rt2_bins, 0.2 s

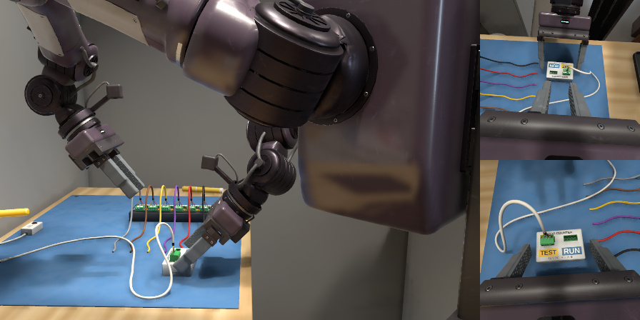R 381 96 29, 53 46 -71, 66 -76 1, 92. L 453 155 145, -49 -42 -76, -65 76 0, 27. Base. Camera -215 582 334, 68 -71 -18, -72 -69 1

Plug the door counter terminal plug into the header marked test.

0 121 121 147 126 131 128 43 128 128 128 128 128 128 192 128 128 128
